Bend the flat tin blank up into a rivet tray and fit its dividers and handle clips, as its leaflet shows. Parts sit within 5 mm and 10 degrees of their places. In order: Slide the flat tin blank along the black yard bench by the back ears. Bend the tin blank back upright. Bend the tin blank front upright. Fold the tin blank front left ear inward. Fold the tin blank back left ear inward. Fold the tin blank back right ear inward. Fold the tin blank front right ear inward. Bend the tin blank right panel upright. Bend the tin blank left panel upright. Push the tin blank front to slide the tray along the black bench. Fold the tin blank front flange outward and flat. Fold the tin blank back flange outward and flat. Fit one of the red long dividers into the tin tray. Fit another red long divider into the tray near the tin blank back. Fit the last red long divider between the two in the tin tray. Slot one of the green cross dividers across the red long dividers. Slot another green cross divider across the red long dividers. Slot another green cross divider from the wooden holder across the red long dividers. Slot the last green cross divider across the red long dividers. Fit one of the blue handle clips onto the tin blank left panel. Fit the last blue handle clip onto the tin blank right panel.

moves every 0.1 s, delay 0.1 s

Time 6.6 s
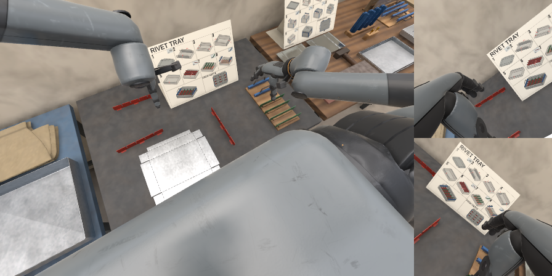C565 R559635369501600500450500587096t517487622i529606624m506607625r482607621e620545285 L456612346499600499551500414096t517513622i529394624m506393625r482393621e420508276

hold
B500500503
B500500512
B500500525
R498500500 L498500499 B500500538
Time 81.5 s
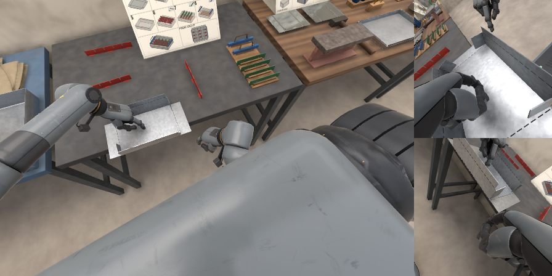C565 R508662312511599489432515571000t535577594i529610621m506540565r487538560e598596260 L421655335483598494408482464000t535423594i530390621m506459564r487463559e396576251

R494518494500513501500
R495512497500508501500
R497507500500504500500
hold
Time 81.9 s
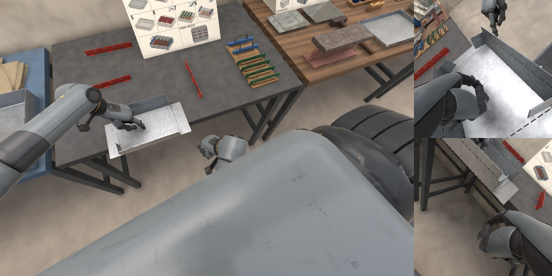C565 R506667309508599489442514581000t535577594i529610621m506540565r487538560e593599253 L421655335483598494408482464000t535423594i530390621m506459564r487463559e396576251

hold
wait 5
Rt501501500i500502499m500500501
Rt510506499i501511494m500497515r500498506
Rt518513494i502518490m500521550r500505536
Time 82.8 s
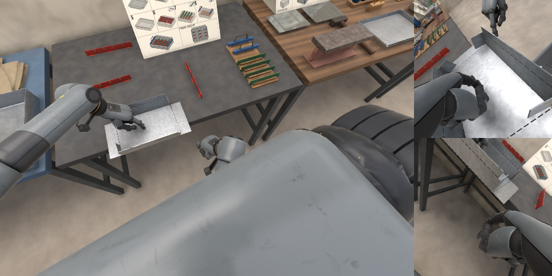C565 R506667309508599489442514580000t538578595i530613619m506538569r487537561e593599253 L421655335483598494408482464000t535423594i530390621m506459564r487463559e396576251

Rt519519487i503526481m500575556r497548559
Rt513520481m500607522r492596537
Rt502515485m500584490r492594503
Rt502506493i501506493
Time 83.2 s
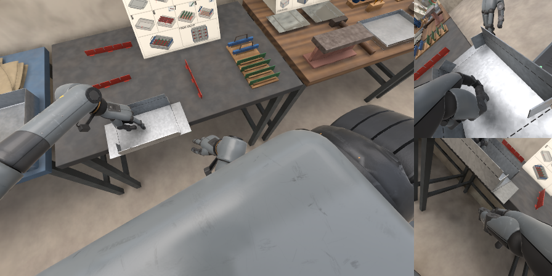C565 R506667309508599489442514580021t560600577i533639601m506637615r481622615e593599253 L421655335483598494408482464000t535423594i530390621m506459564r487463559e396576251

Rt497503498m500511491
Rt499501499m500508492r499509492
R496502505i500501499r499507493 L496519497
R491504511m500504496 L496517497
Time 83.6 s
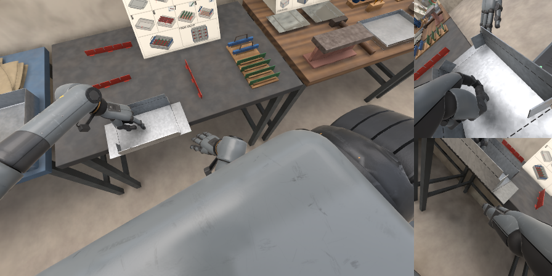C565 R506667310508599489442514580027t558603574i533642596m506651603r478643599e592599253 L421655335483598493409482464000t535423594i530390621m506459564r487463559e396576251

R487506516r500503497 L496516497
R484506519
R486504518
R491498515r500499501
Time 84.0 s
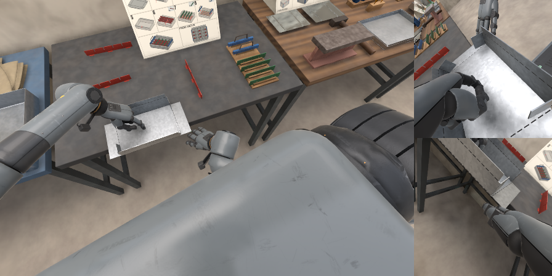C565 R501669316508599488442514580028t558603574i533643596m506653602r478646596e587604258 L422654335482598493409481464000t535423594i529390621m506459564r487463559e396575250

R496492511
R499487508
R501484507500499500500 L496517496
R501483507500496501500
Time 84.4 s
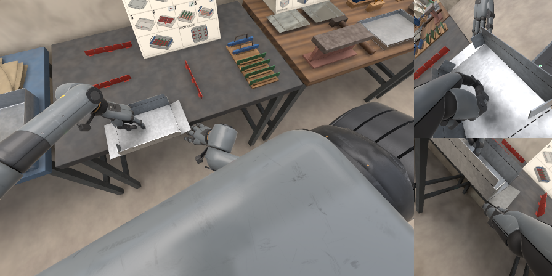C565 R501665318509599488441515580026t558603574i533638601m506653602r478644597e587604261 L421654335482598493409480463000t535423594i529390621m506459564r487463559e396575250

R501484509501492501500i501505495
R502487512502488502500
R502490515502484502500i501506494
R502493517501482502500 Li499509503
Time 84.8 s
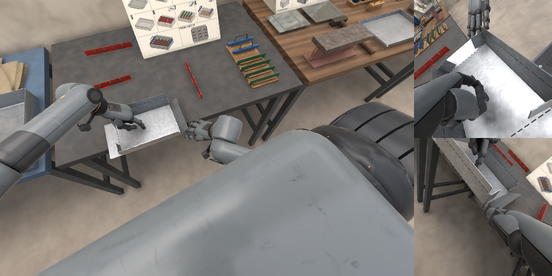C565 R502660321511599490428514568027t558603574i533640600m506653602r478644597e593601268 L421654335482598493409480463000t535423594i529390621m506459564r487463559e396575250

R501494519501481502500i501505493
R500495520501481502500i501505493
R499495521501481502500i501505493
R497496521500481502500
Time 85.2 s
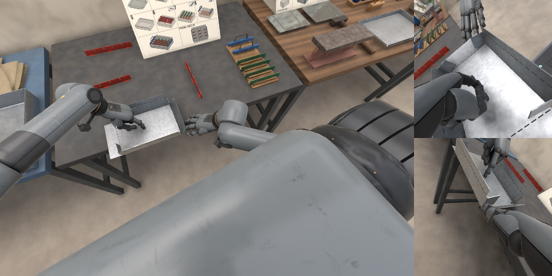C565 R504658329512599494412513546027t558603574i533641599m506653602r478644597e598594282 L421654335482598493409480463000t535423594i529391621m506459564r487463559e396575250

R494497522500481503500
R491498523501482503500i501506491
R489497524501482503500i501507490 Li499508503
R487497524500483503500
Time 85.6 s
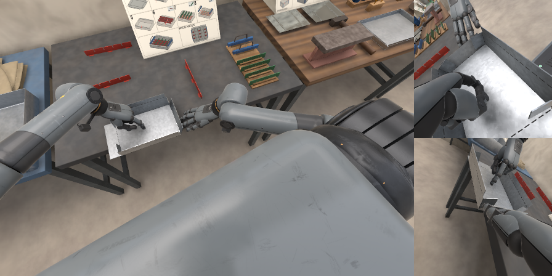C565 R502657339510599498403510520027t558603574i533640600m506653602r478644597e597588297 L421654335482598493409480463000t535423594i529391621m506459564r487463559e396575250

R487498522500485503500i501507489
R490499516500487502500i501507489
R492499511499489501500i501507489
R493500508499490501500i501507488
